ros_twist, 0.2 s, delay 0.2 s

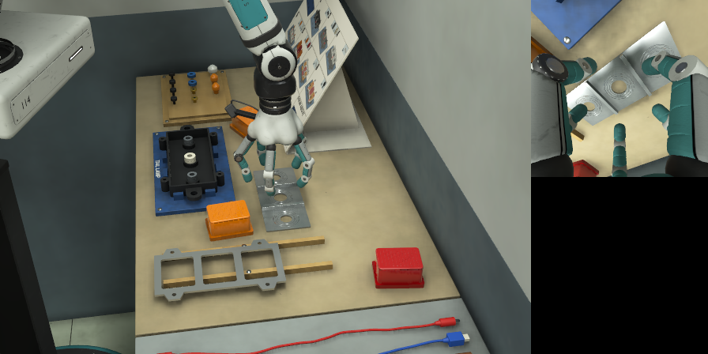R 508 221 58, -1 0 -100, 94 35 -1, 94, tips 0 -55 147, 52 -17 146, 32 44 147, -32 44 147, -52 -17 147. Base. Camera 802 -985 901, -21 80 -57, 97 23 -3

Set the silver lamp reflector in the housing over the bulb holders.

twist: {linear: {x: 0.013, y: 0.001, z: -0.024}, angular: {x: 0.00, y: -0.01, z: 0.01}}
gripper: {position: 0.094}
thumb: {thumb_x: 0.000, thumb_y: 0.000, thumb_z: 0.000}
index: {index_x: 0.000, index_y: 0.000, index_z: 0.000}
middle: {middle_x: 0.000, middle_y: 0.000, middle_z: 0.000}
ring: {ring_x: 0.000, ring_y: 0.000, ring_z: 0.000}
little: {little_x: 0.000, little_y: 0.000, little_z: 0.000}
cmd_vel: {linear: {x: 0.000, y: 0.000}, angular: {z: 0.00}}
